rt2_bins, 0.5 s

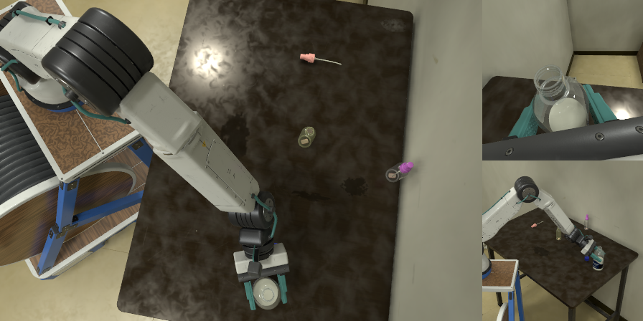R 360 -764 93, -34 -79 -50, -92 39 0, 61. Camera 358 -667 1049, 14 20 -97, 83 -56 0

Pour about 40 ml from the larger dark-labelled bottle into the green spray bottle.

0 132 135 146 127 127 129 128
